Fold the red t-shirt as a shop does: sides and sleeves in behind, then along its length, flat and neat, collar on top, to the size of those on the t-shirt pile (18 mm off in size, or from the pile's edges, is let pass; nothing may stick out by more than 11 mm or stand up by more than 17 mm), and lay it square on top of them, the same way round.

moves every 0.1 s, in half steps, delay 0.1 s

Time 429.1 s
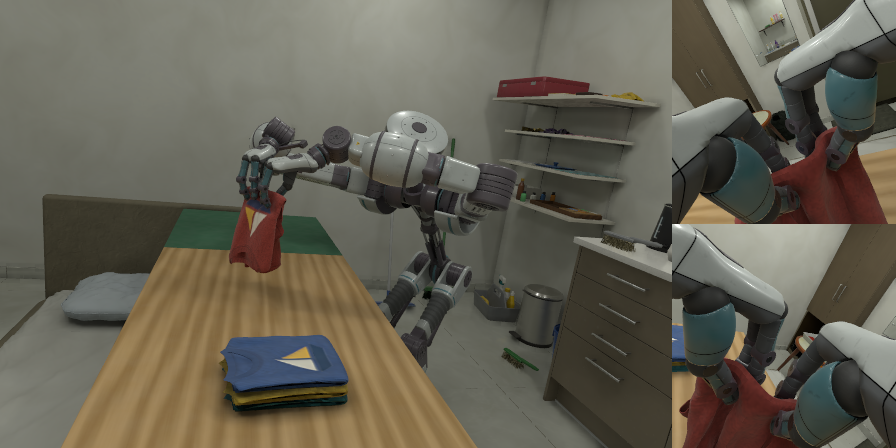C513 R447566585500594467454471416000t520544654i530566655m503563655e435555734 L459566574467594499582529549000t523456654i529434656m503439655e611539567

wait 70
Lt503463484
hold
hold
hold
hold
hold
hold
hold
hold
hold
B500501500
B501503499
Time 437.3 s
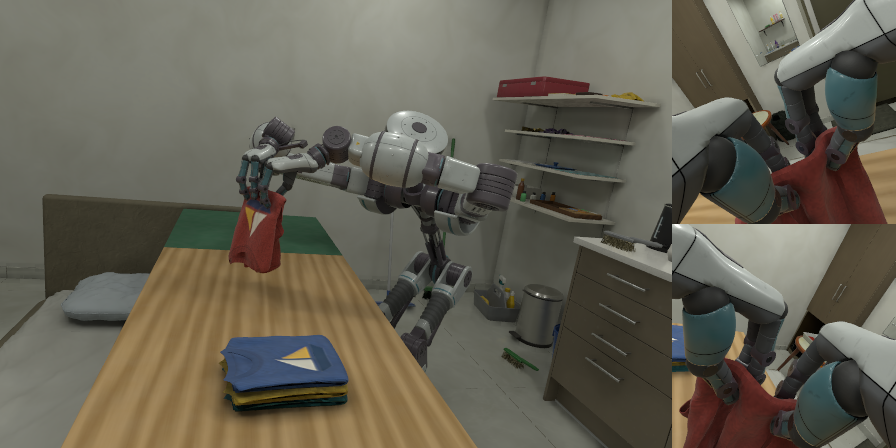C513 R447566585500594467454471416000t520544654i530566655m503563655e435555734 L459566574467594499582529549000t523456653i529434656m503439655e611539567

B503506498
L502500499 B505509497
B506511496
B508514495
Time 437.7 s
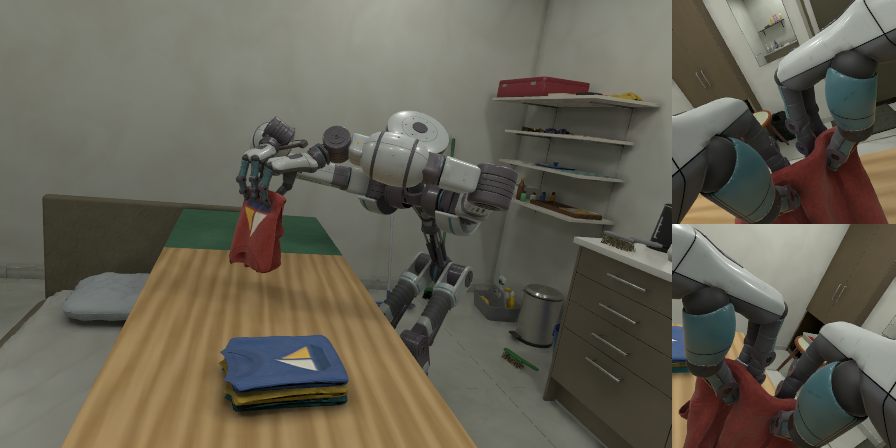C513 R447566584500594467454471416000t520544654i530566655m503563655e436555733 L459566573467594499582529549000t523456653i529434656m503439655e612539565

B509517494
B510519493
B511521492
B513524491
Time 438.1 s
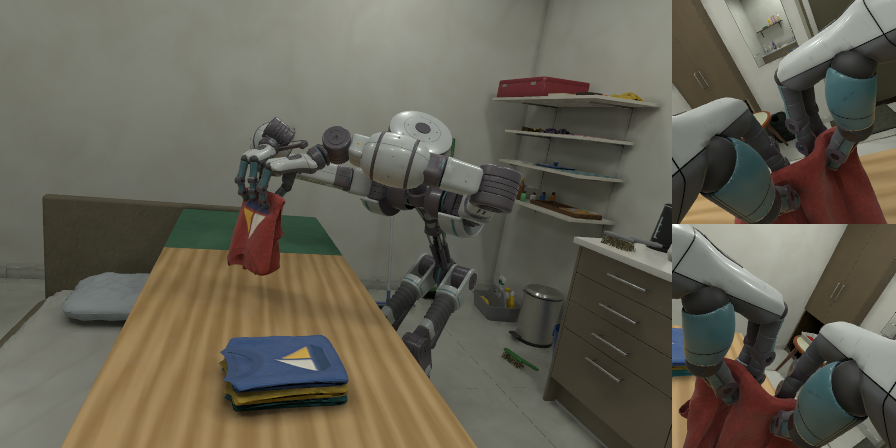C513 R447566579499594467452471417000t520544654i530566655m503563655e439555729 L459566568467594500583529547000t523456653i529433656m503439655e611539558

B514527490
B515528490
B516530489
B517532488
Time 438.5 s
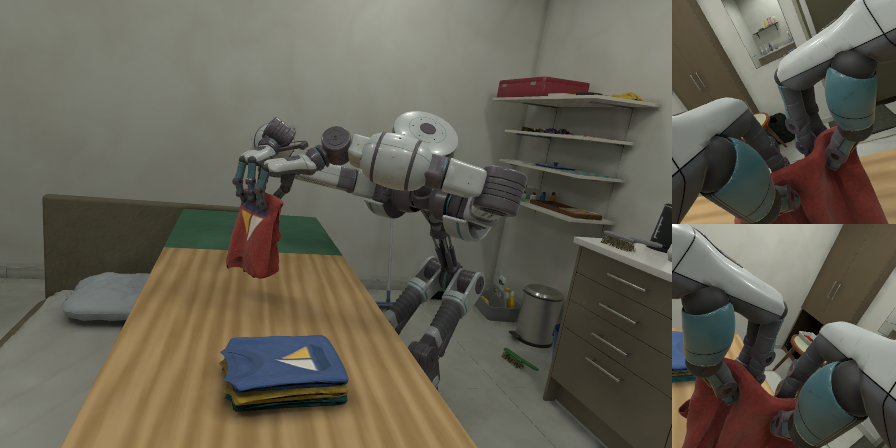C513 R447566573498594467450471418000t520544654i530566655m503563655e442555722 L458566561467594501584529545000t523456653i529433656m503439655e611539547

B518534487
B519535487
B520537487
B521538487
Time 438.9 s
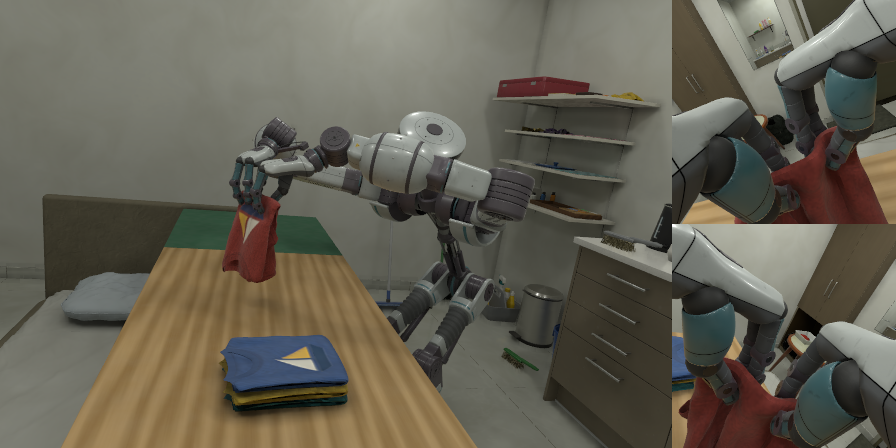C513 R447566564497594467447471420000t520544654i530566655m503563655e447555714 L457566552467594502586529542000t523456653i529433656m503439655e609539532

B521539486
B522540485
B522541485
B522542485
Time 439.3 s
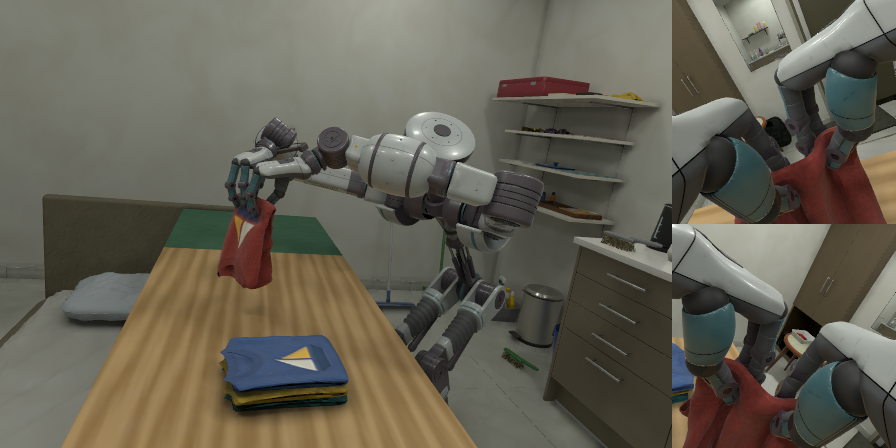C513 R446566553496594467444471422000t520544654i530566655m503563655e452555703 L456566541467594503587529539000t523456653i529433656m503439655e607539515

B522542485
B523542484
B523542484
B523542485
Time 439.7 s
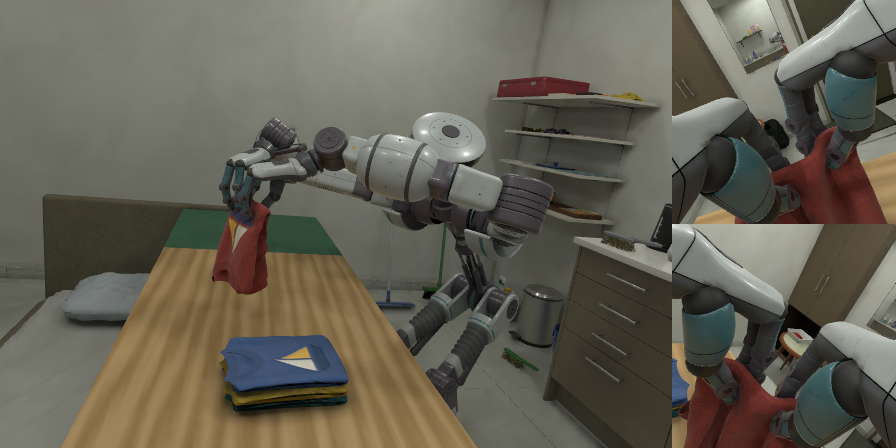C513 R445566542494594468441471425000t520544654i530566655m503563655e458555691 L455566529467594505589529535000t523456653i529433656m503439655e604539497

B523542485
B523542485
B522541485
B521540486
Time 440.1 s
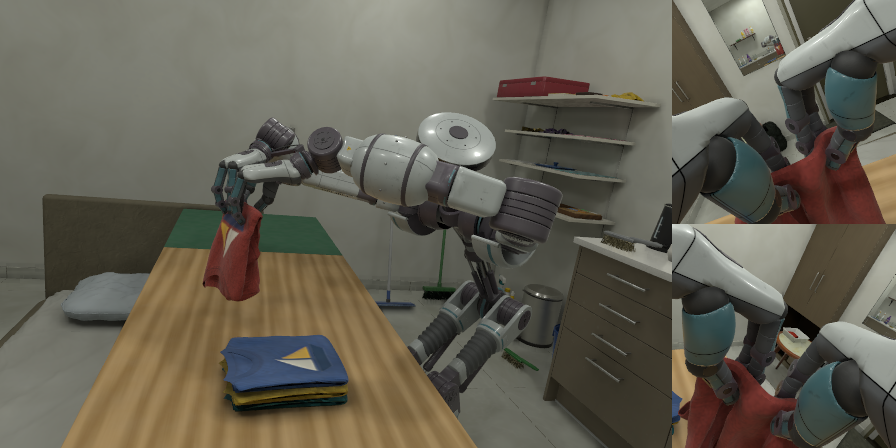C513 R443566531493594468438471428000t520544654i530566655m503563655e462555679 L452566518467594506591529531000t524456653i529433656m503439655e600539479

B521539486
B520538486
B520536486
B519535487
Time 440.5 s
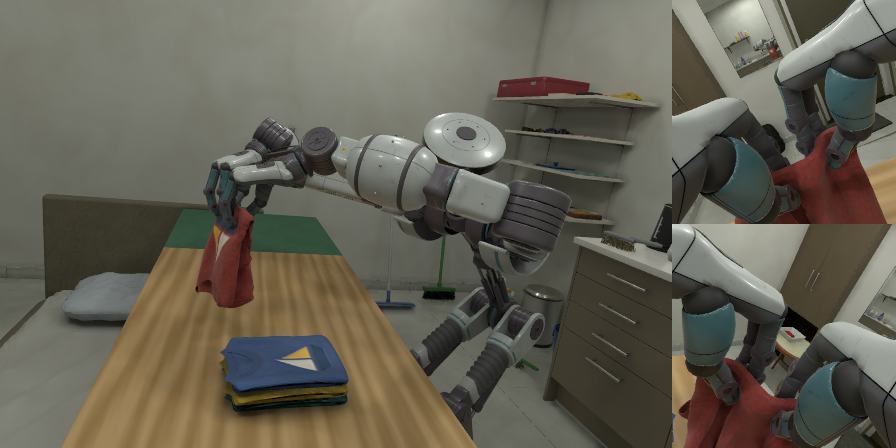C513 R441566521492594468435471430000t520544654i530566655m503563655e466555668 L449566507468594507592529527000t524456653i529433656m503439655e595539462

B518533488
B517532489
B516530489
B515528490
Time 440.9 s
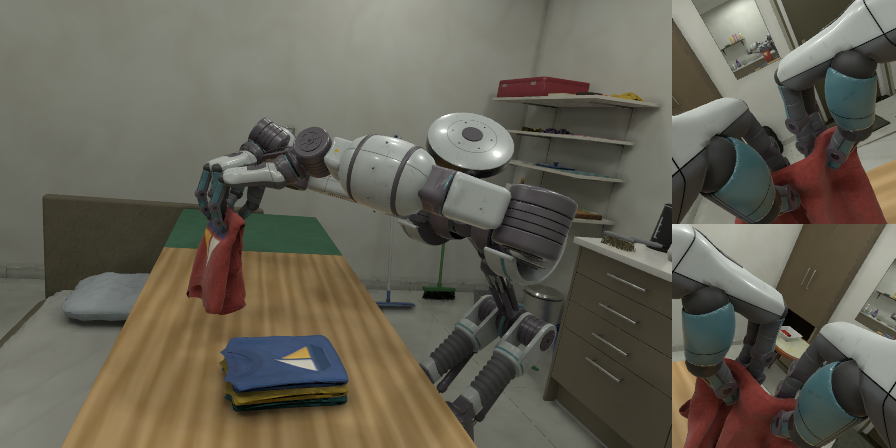C513 R438566512491594468432471432000t520544654i530566655m503563655e469555658 L446566498468594509593529524000t524456653i529433656m503439655e591539448

B513525491
B512523492
B511521492
B510518493
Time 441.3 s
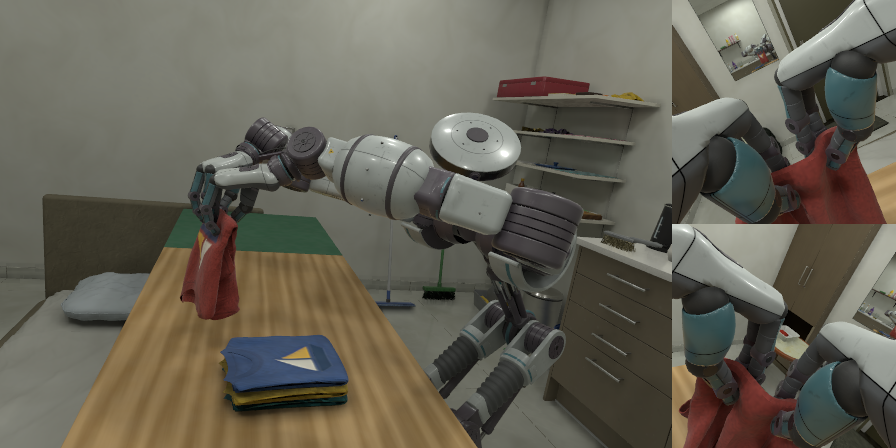C513 R437566505490594469431471434000t520544654i530566655m503563655e471555651 L444566491468594510593529522000t524456653i529433656m503439655e587539437

B508516494
B507513495
B506511496
B504508497
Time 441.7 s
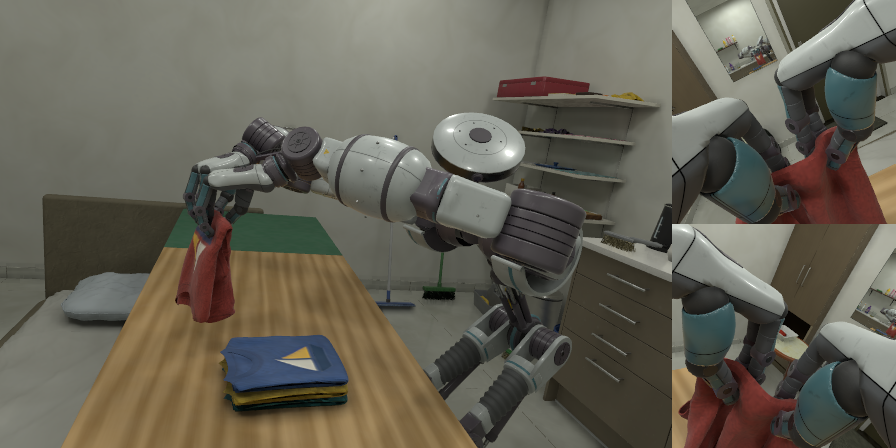C513 R435566501489594469429471436000t520544654i530566655m503563655e473555646 L443566487468594510594529520000t524456654i529433656m503439655e585539431

B503505498
hold
hold
hold
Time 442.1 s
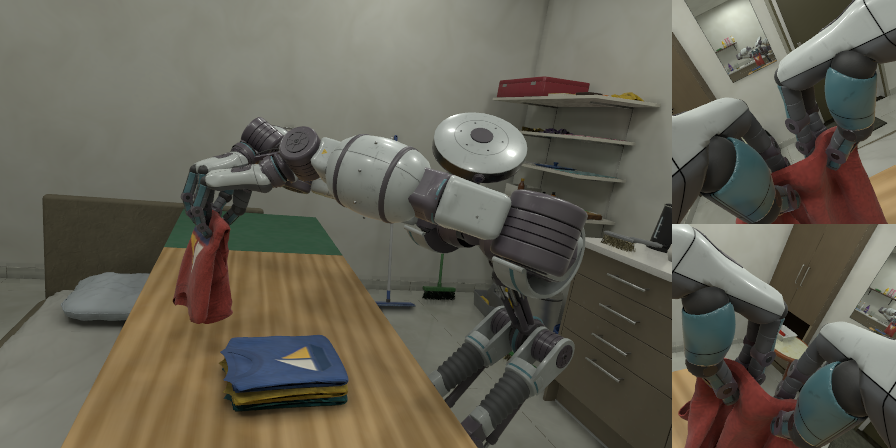C513 R435566499489594469429471436000t520544654i530566655m503563655e473555644 L442566485468594510594529519000t524456654i529433656m503439655e584539428

hold
hold
hold
hold
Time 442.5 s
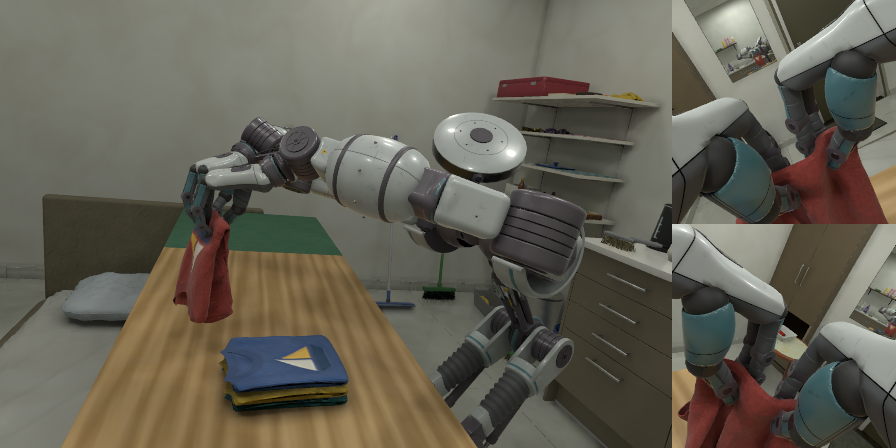C513 R435566500489594469429471436000t520544654i530566655m503563655e473555644 L442566485468594510594529519000t524456654i529433656m503439655e584539428

hold
hold
hold
hold
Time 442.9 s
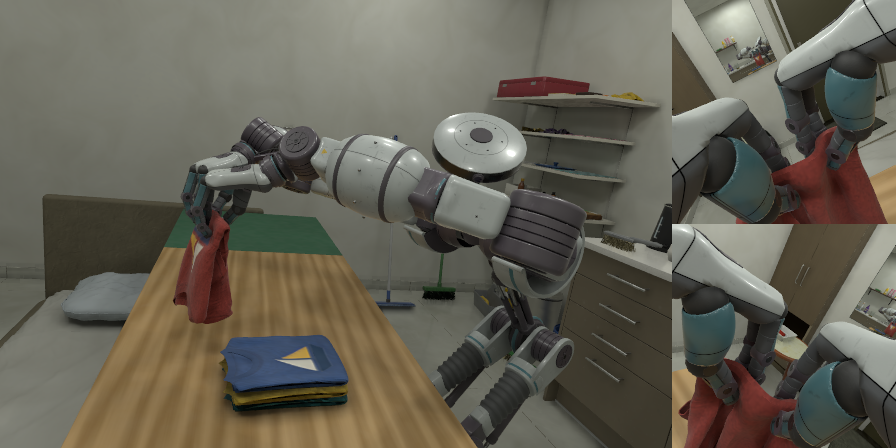C513 R435566500489594469429471436000t520544654i530566655m503563655e473555644 L442566485468594510594529519000t524456654i529433656m503439655e584539428

hold
hold
hold
hold
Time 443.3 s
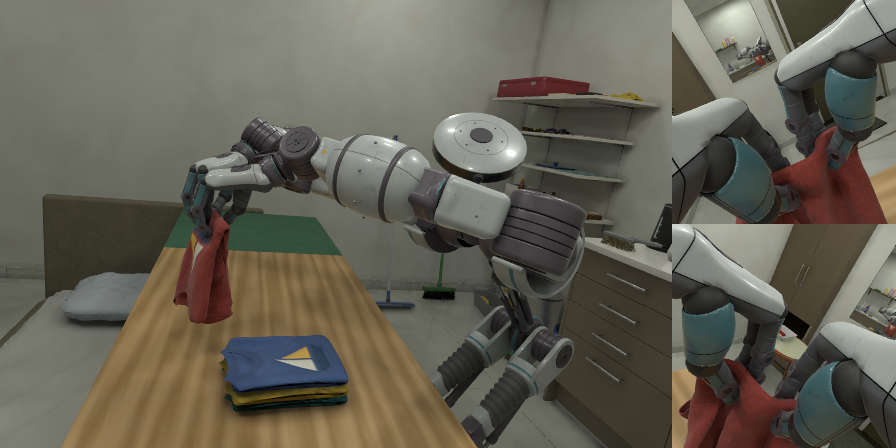C513 R435566500489594469429471436000t520544654i530566655m503563655e473555644 L442566485468594510594529519000t524456654i529433656m503439655e584539428

hold
R494500494 L493500492
R488500486498502501500 L487498485499502503500
R481502479 L480500477
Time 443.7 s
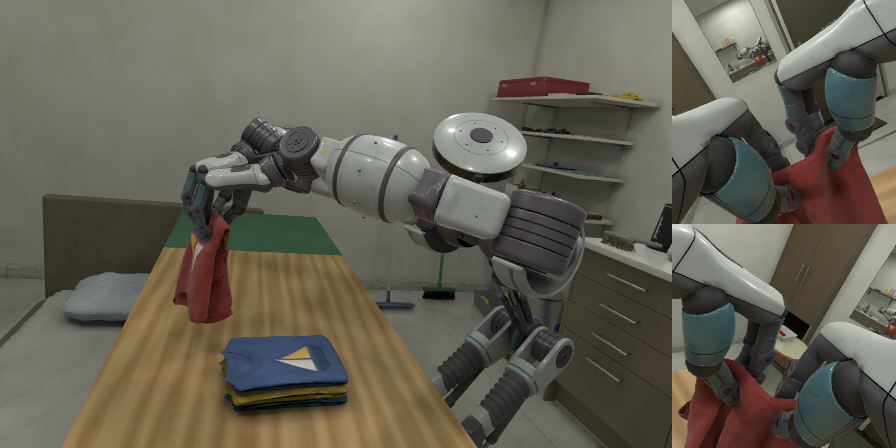C513 R434566499489594469429471436000t520544654i530566655m503563655e473555644 L442566485468594510594529519000t524456654i529433656m503439655e584539428

R478504473498502504500 L478502473498504504500
R476504470497504506500 L474504471498504505500
R475504468497504506500 L472504467497504506500
R472502463497504506500e496498465 L468504460497504506500e494510501
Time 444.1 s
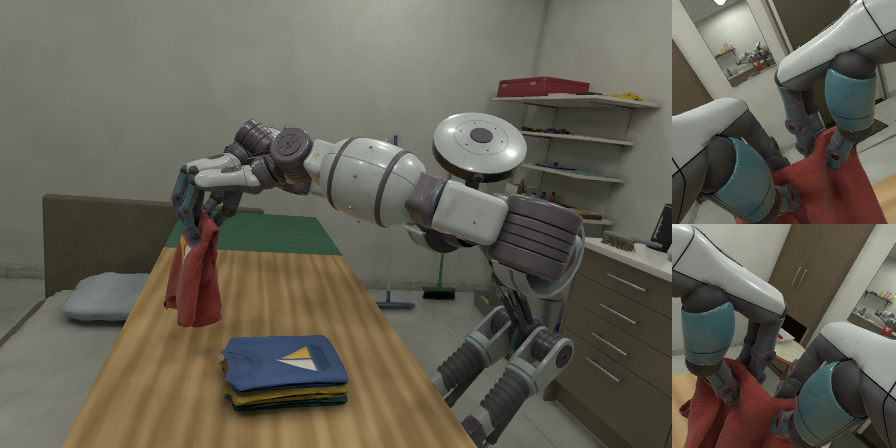C513 R430566494487594468429468438000t520544654i530566655m503563655e472556639 L437566480466594510593532517000t524456654i529433656m503439655e583542428

R468504460497506506500e496496461 L465504458497504506500e492510502
R464506456498506508500e496500456 L461506455498504508500e488516502
R460510454496506509500e497506454 L457508453498506508500e489520504
R455510450496506509500 L453510449496506509500e484522504
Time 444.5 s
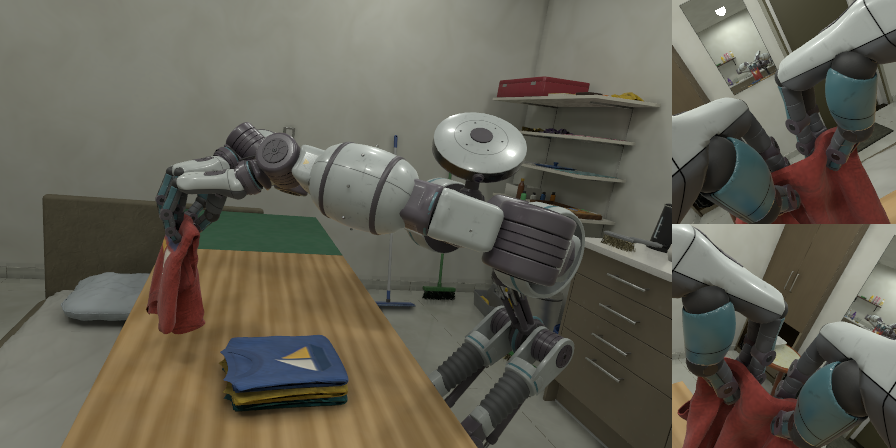C513 R423567486482592467428464441000t520544654i530566655m503563655e471556631 L430567471463592509592536513000t524456653i529433656m503439655e581544428

R453510451496506509500 L450510448496506509500e479522507
R451510450494506510500 L447512447497504511500e474526508
R447512447495506512500 L444508447496504514500e470526512
R444516447495506512500 L440516447495506512500e466530517
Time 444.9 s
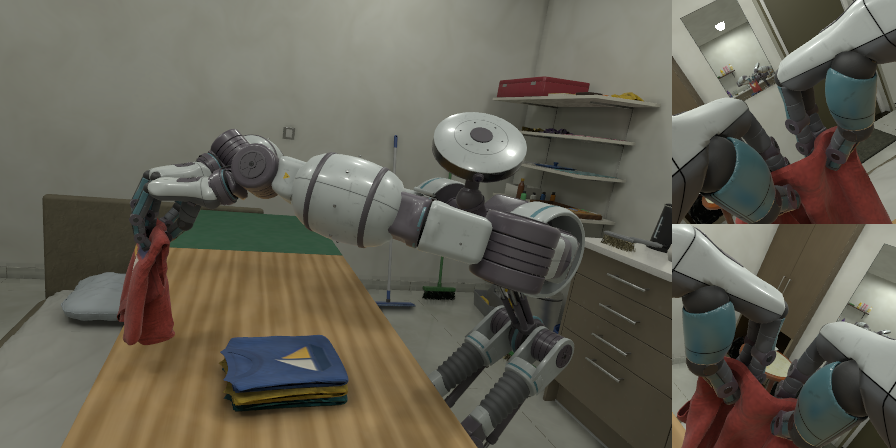C513 R414569476475590465428458444000t520544654i530566655m503563656e470557620 L420569460458590508591541509000t524456653i529433656m503439655e576548430

R439514445495506512500 L435512443496506514500
R432518442494508513500 L427518440496506514500
R424516440495508515500e509514419 L421514437495506515500
R422520439495506516500e514512419 L417518439495506515500
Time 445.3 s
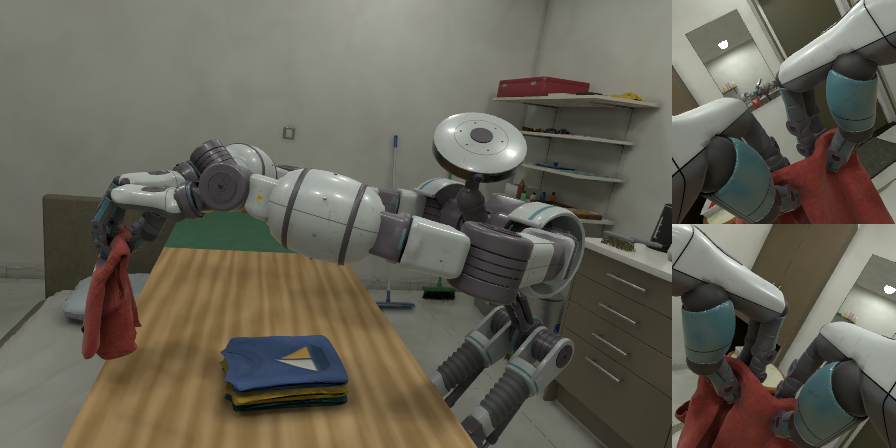C513 R401572464467587464429452449000t520544654i530566655m503563656e471560607 L406572449451587508587549503000t524456653i529433656m503439655e568556435

R424520442495506516500e517514417 L420518440495504516500
R432524449495506515500e517522417 L427524449496504514500
R441526457494506513500e518522430 L436524456496502514500
R456534472495504512500 L454532471495500512500
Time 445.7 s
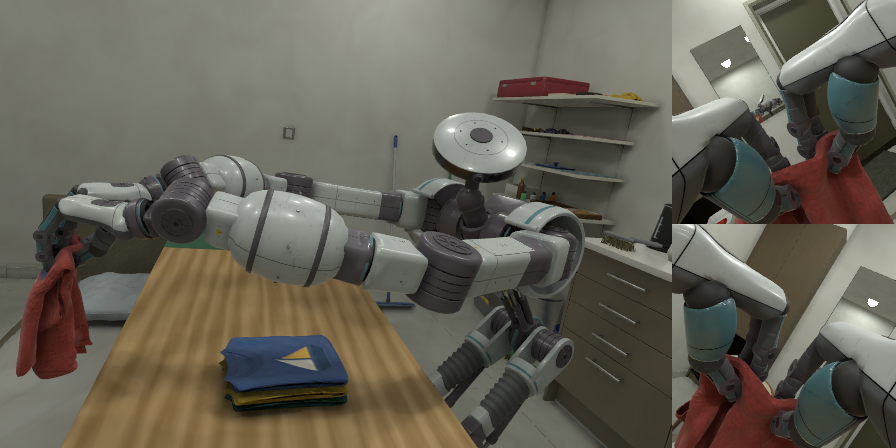C513 R386576452458583463432444452000t520544654i530566655m503563656e474563589 L390576436444582508583556498000t524455653i529433656m503439655e552566448

R471544482497502511500 L469542481496500509500
R480560489 L480560489497500506500
R485578490498500505500 L484578493498500505500
R490592494498500505500 L489590493
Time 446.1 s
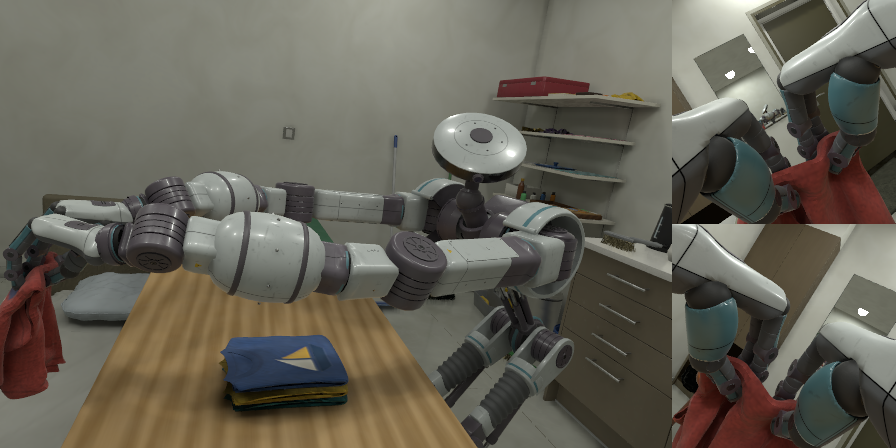C513 R379584447452579462435439455000t520544654i530566655m503563656e477569581 L383585432439579507579561496000t524455653i529433656m503439655e542571460

R493592495e502552496 L493588495498498504500
R497580499e503544498 L497578499
R502566499498500504500e503540501 L503566501499500503500
R507560501 L505556502
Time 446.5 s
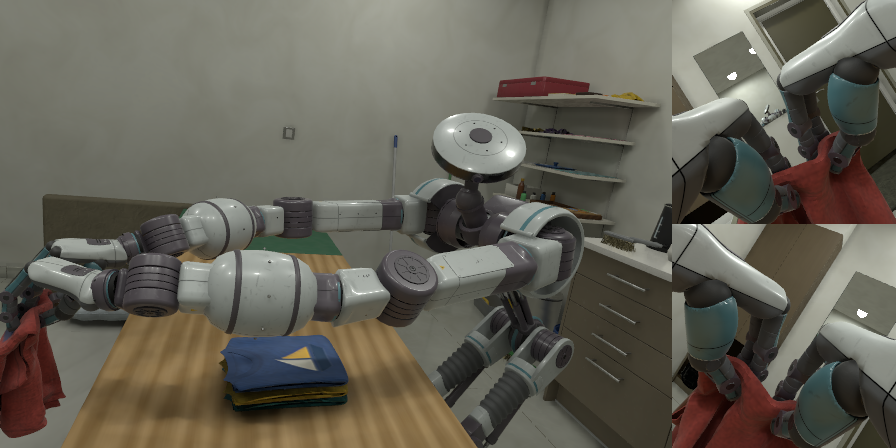C513 R376603446451578462436437455000t520544654i530566655m503563656e477579580 L381603431438578506578563496000t524455653i529433656m503439655e541581463

R505556502 L505558502499500503500
R504550502 L504548500
R504542500 L505544502
R505534502 L506532503
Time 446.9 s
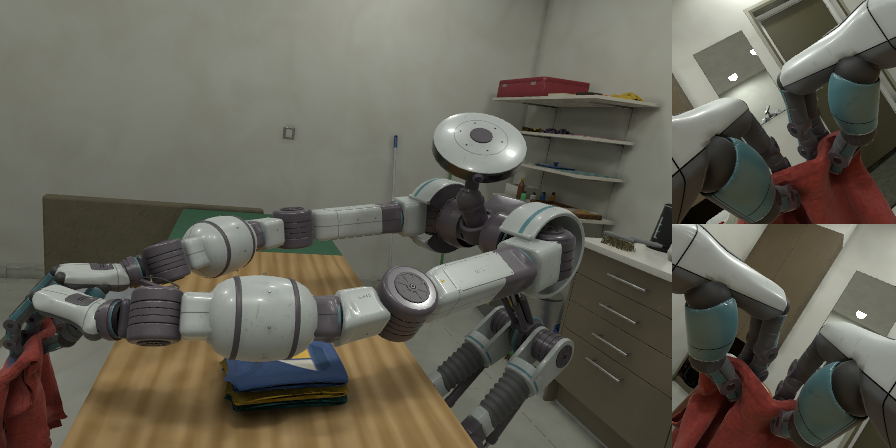C513 R378614447450577461437436455000t520544654i530566655m503563656e478587580 L382614431436577506577564496000t524455653i529433656m503439655e542589462

R505524502 L505526504
R504514502 L503514501
R501506502 L501506502
hold
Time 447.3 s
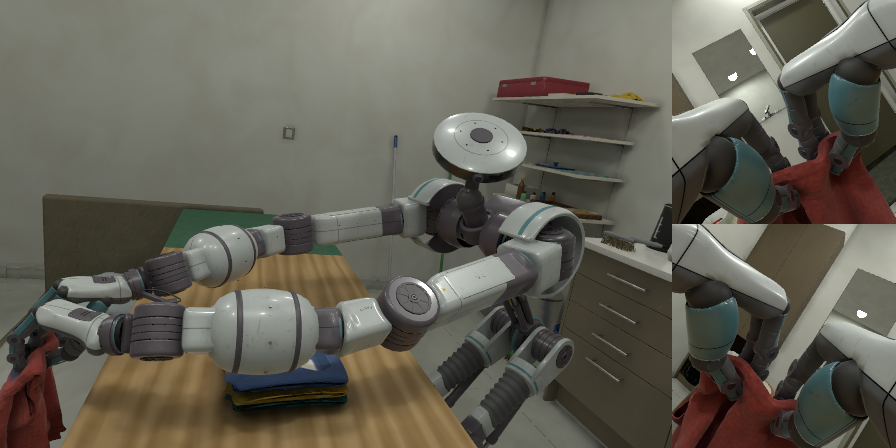C513 R379620447450577461437436455000t520544654i530566655m503563656e478591581 L383620431436577506577564496000t524455653i529433656m503439655e543593462

hold
hold
hold
hold
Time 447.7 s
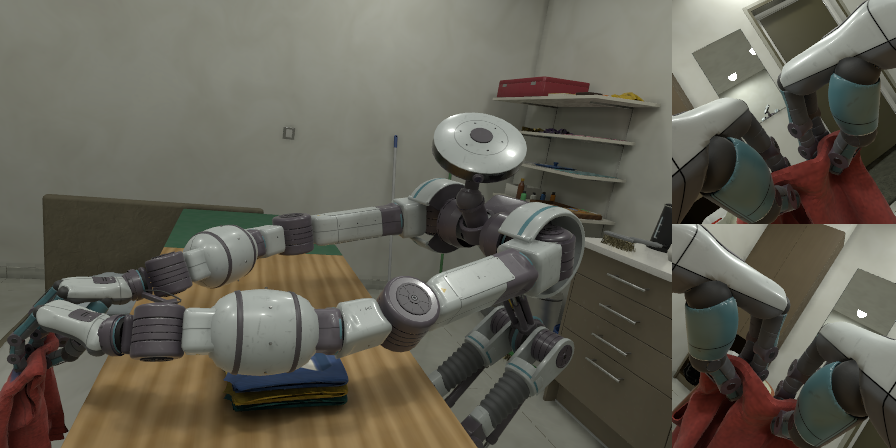C513 R379620447450577461437436455000t520544654i530566655m503563656e478591581 L383620431436577506577564496000t524455653i529433656m503439655e543593462

hold
hold
hold
hold
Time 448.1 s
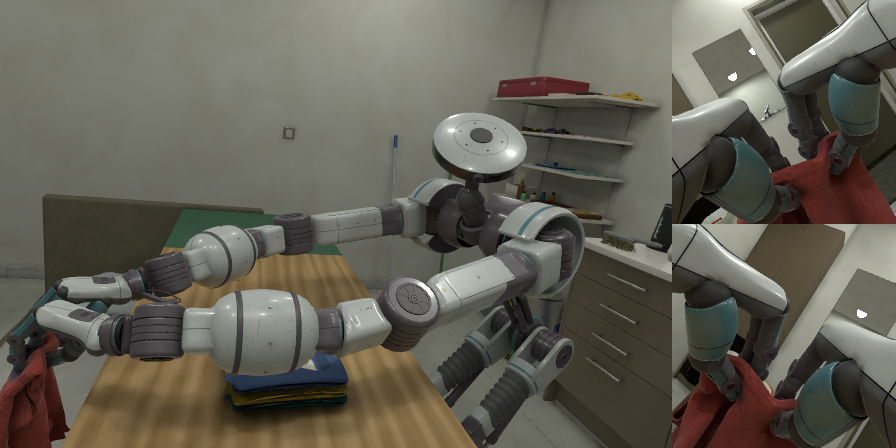C513 R378620447450577461437436455000t520544654i530566655m503563656e478591581 L383620431436577506577564496000t524455653i529433656m503439655e543593462

hold
hold
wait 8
R504504500 L505504502e511502487
R510508501 L510508501e518508476
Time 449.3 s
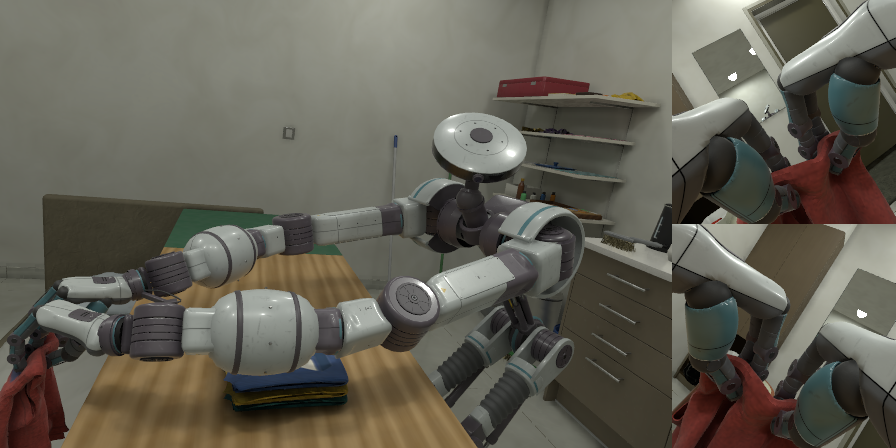C513 R379620447450577461437436455000t520544654i530566655m503563656e478591581 L383620431436577506577564496000t524455653i529433656m503439655e543593462

R514512504 L514512501
R516514505e495510516 L517516506
R518516508e495510519 L520516507
R523518508e496514521 L525516507
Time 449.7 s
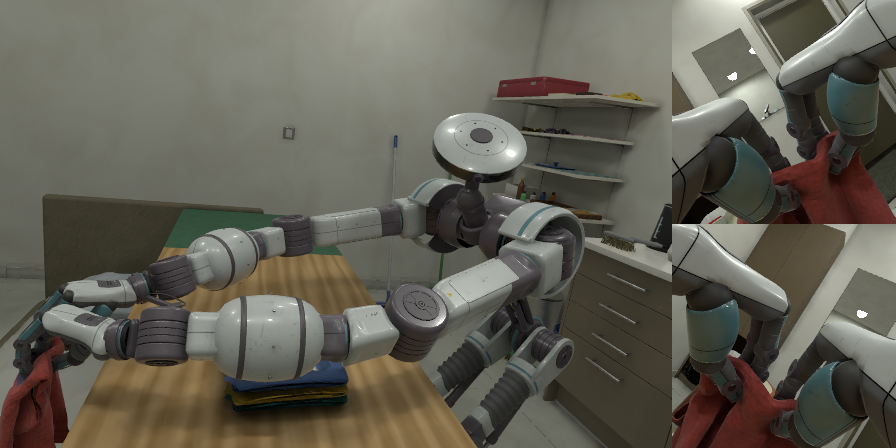C513 R381622447450577461437436455000t520544654i530566655m503563656e478592583 L385622432436577505577564496000t524455653i529433656m503439655e548596456

R527520508e497518523 L529518507
R532518507e496518525 L533518509
R535516510e495518528 L535516510
R538514511e496518530 L539512512
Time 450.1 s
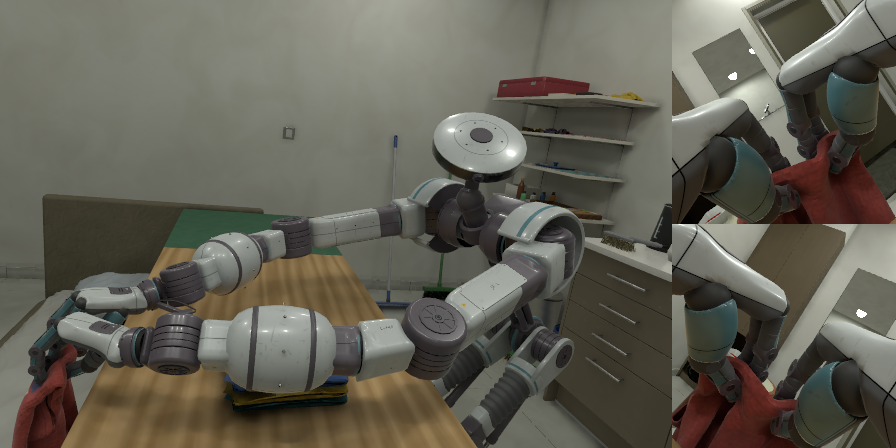C513 R386625449449577461437436456000t520544654i530566655m503563656e477596588 L391626433436577505577564496000t524455653i529433656m503439655e556599448

R541512511e496518530 L543512515
R545510514e495516532 L547510515
R549510514e495514532 L550508515
R552506514e495512532 L552506514
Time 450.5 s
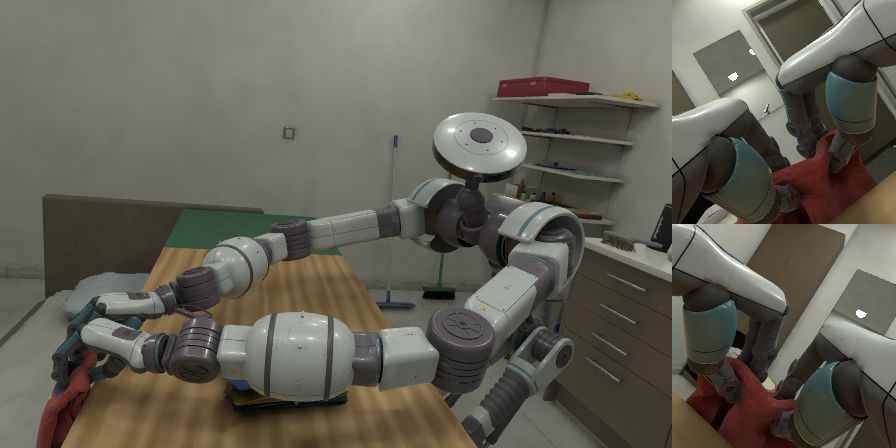C513 R395628452449577461437436456000t520544654i530566655m503563656e476599595 L399628436436577505576564496000t524455653i529433656m503439655e566597438

R546502513e497510527 L549502514e543450457
R541498511e497506523 L544500516502502499500e540478468
R536498512e497504520 L539498517e542524476
R544496512501500502500e497504523 L547498517e552554478
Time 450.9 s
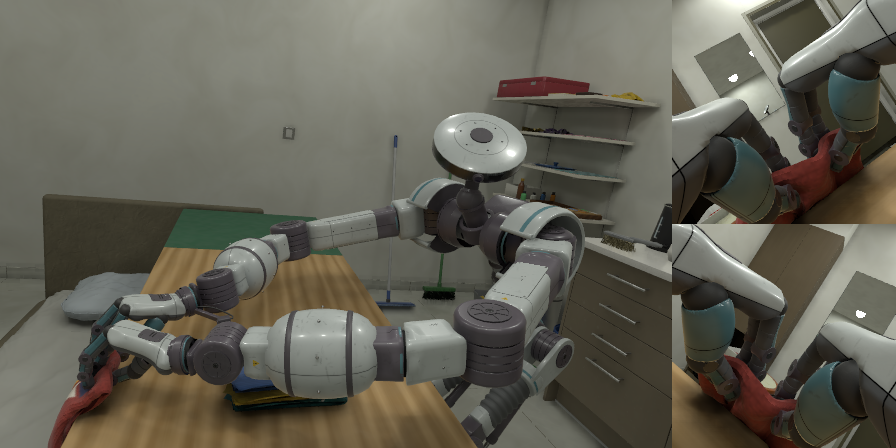C513 R404629454449577461437436456000t520544654i530566655m503563656e475601601 L408628438436576505576565496000t524455653i529433656m503439655e575588430

R551492513e498504524 L555490515
R557486516500500500500e498502524 L559484515
R557480516e497498523 L557478516
R553478516501500497500e496494521 L554478518501500497500
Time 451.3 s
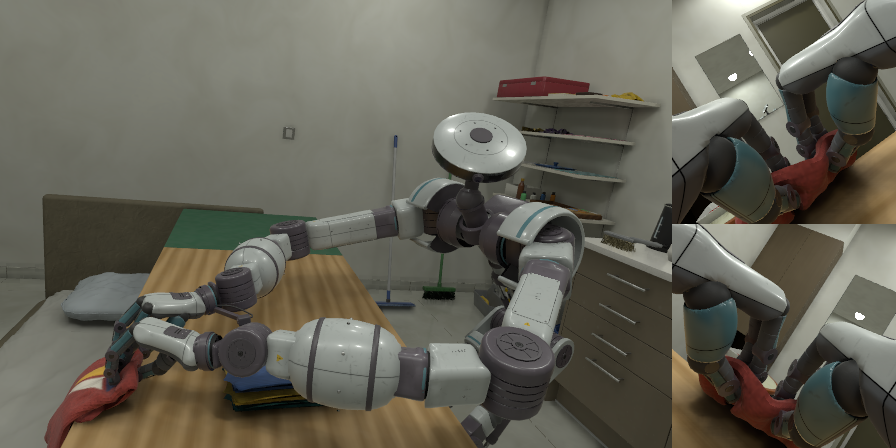C513 R414627457449576461438435456000t520544654i530566655m503563656e475602606 L419627441436577506577564496000t524455653i529433656m503439655e587599425

R551476513502500495500e495490516 L551474517
R551474513502500495500e495488515 L550474515502502496500
R552478514502500495500e495490515 L552480514502502495500
R550486515e496494514 L551486513
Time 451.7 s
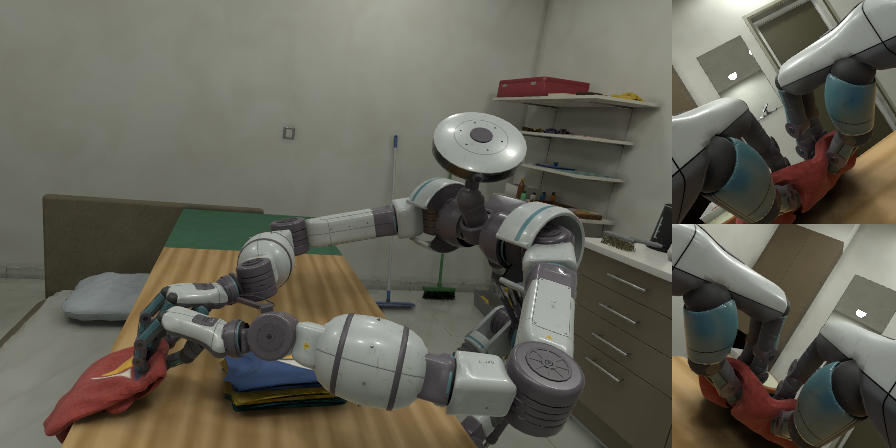C513 R425622460451578461436437455000t520544654i530566655m503563656e474601610 L430622445437578506578563496000t524455653i529433656m503439655e596602422

R549492514502500496500 L550492515502500495500
R549496514502500496500 L550496515
R549496514 L549496514
R546498513501500497500e499500507 L547498515501502497500
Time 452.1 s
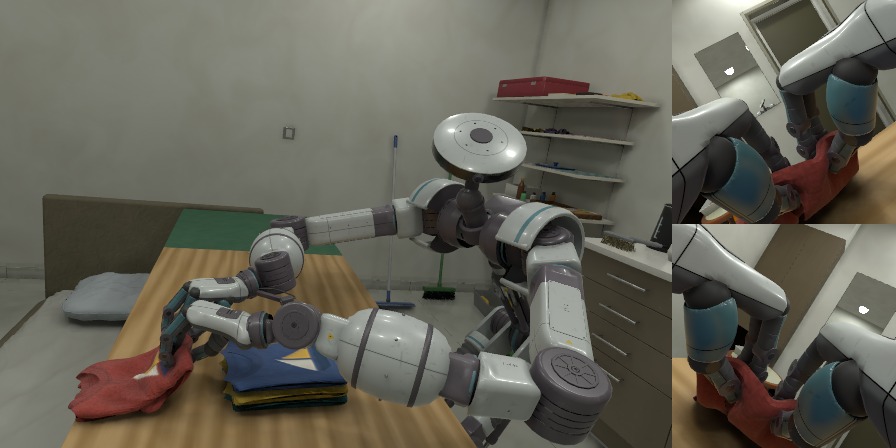C513 R436620463453579462435439455000t520544654i530566655m503563656e473600613 L440620448440580506580561497000t524455653i529433656m503439655e605603419

R545498511500500496500e499496507 L546496513502502495500
R544496512 L544496512
R543498510502500496500 L541498511
R538500511502500496500 L539502512501500497500
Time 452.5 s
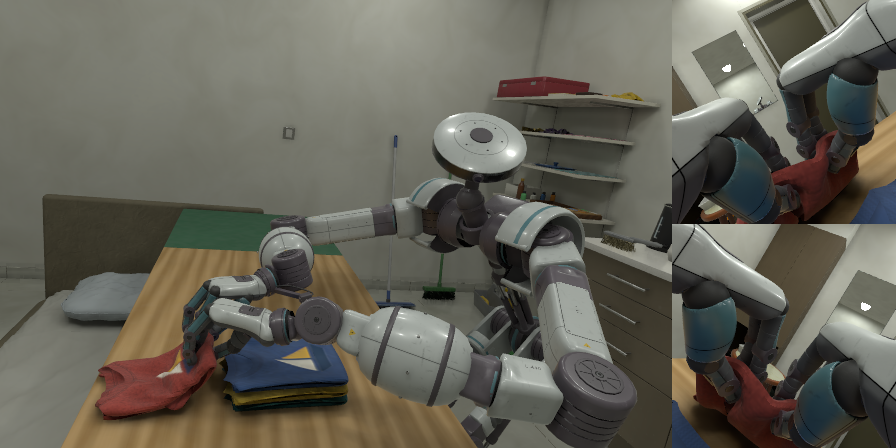C513 R445619466454580462434441455000t520544654i530566655m503563656e473601615 L450619450441581507581559497000t524455653i529433656m503439655e613602416

R534500508 L535500510
R533500509501502497500e499500503 L531500510501500497500
R530498508e498496501 L530498508
R527498508 L527498508501502497500
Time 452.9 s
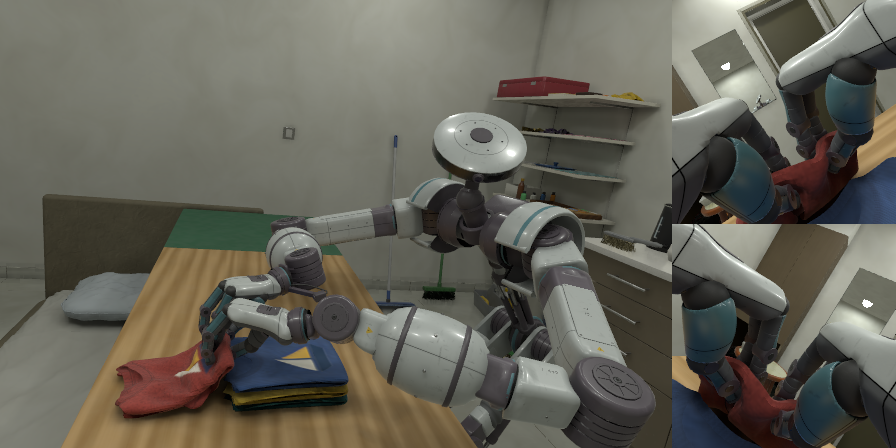C513 R453620468456582463432442454000t520544654i530566655m503563656e474602615 L457620453443582507582558498000t524455653i529433656m503439655e619603415

R525500507502500499500 L525500507
R519500505 L519500505501500497500
R514500504501500497500 L515500505
R510500501 L508500502
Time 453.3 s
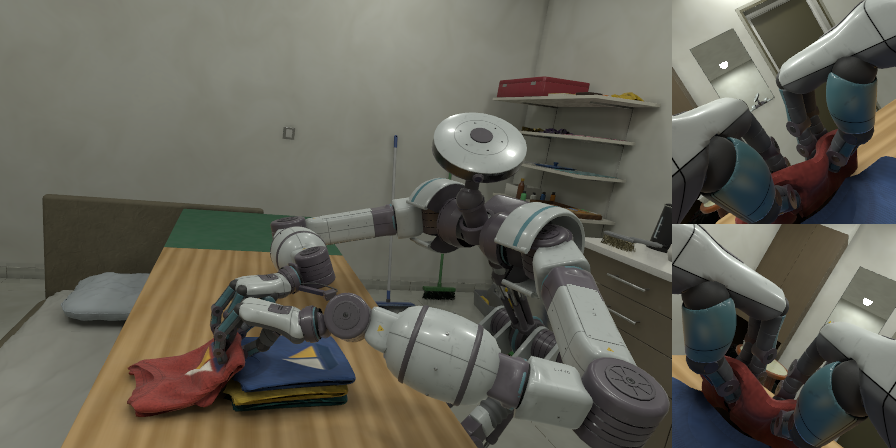C513 R458619470456582463432443454000t520544654i530566655m503563656e474602615 L462619454444582508582557497000t524456653i529433656m503439655e623602414

hold
hold
hold
L501500502
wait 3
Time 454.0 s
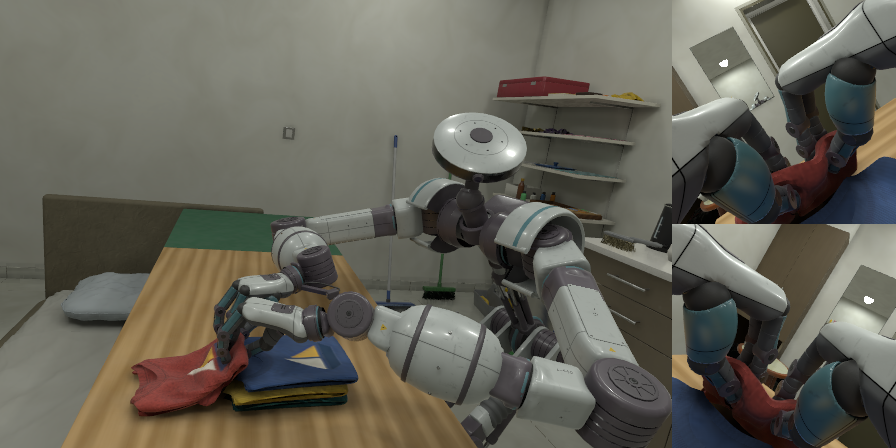C513 R459619470457583463431444454000t520544654i530566655m503563656e474602615 L463619454444582508583556498000t524456653i529433656m503439655e624602414

hold
R505500502 L504500500
R512500500 L512500500e511490496
R519500501 L519500501
R523500501 L524500502
R526500501e500498496 L529500502501500497500
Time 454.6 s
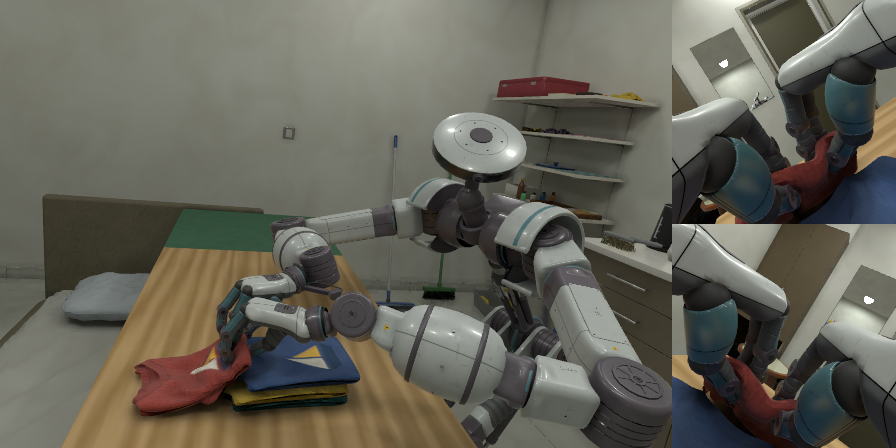C513 R461619470457583463431444454000t520544654i530566655m503563656e474602615 L465619455444582508583556498000t524456653i529433656m503439655e626601414

R531500501 L531500503
R534500504501500497500 L534500504
R538502506 L538502506
R540500510501500497500 L539500508501502497500
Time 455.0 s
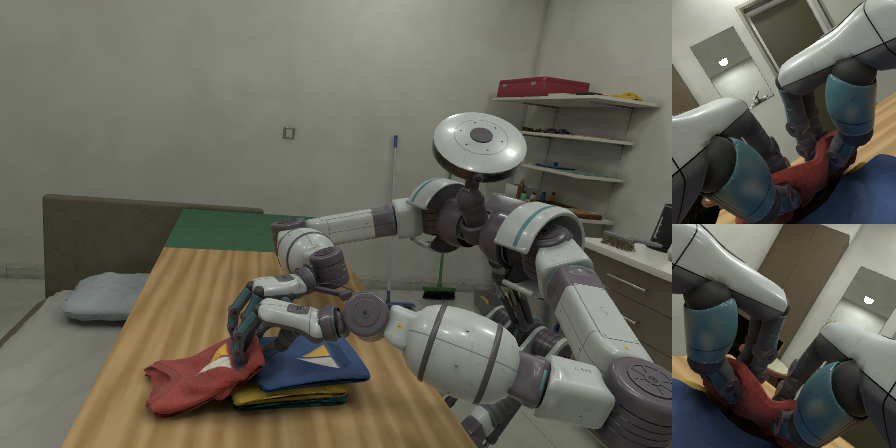C513 R467619471458583463431444454000t520544654i530566655m503563656e474603614 L472619455445583508583556498000t524456653i529433656m503439655e631600413

R543500510e501500493 L542500509
R543500510501500497500 L544500512502500496500
R544500512 L546500513502500496500
R545500514502500496500 L545500514
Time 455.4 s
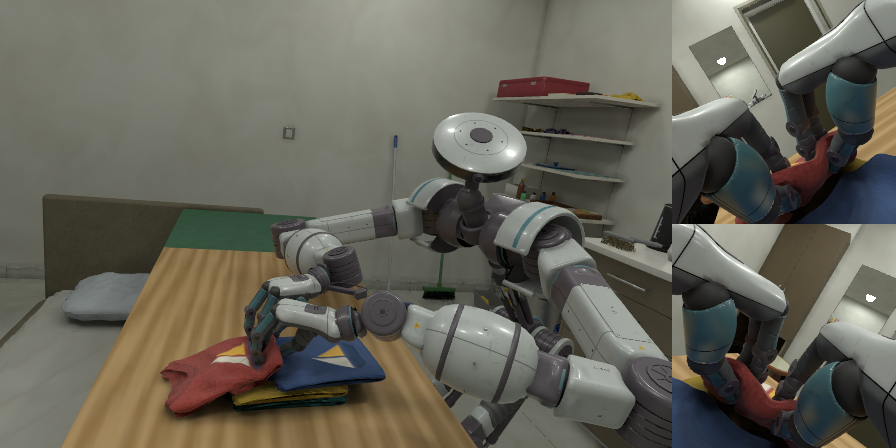C513 R475619473459583463430445454000t520544654i530566655m503563656e474604613 L480619457446584509584554498000t524456653i529433656m503439655e639599412

R544500512502500496500e501502490 L544500512500500496500
R543500510502500496500e501500490 L542502513502500495500
R541500511502500496500e501500490 L541500511502500495500
R539500512502502495500e501504490 L539500512
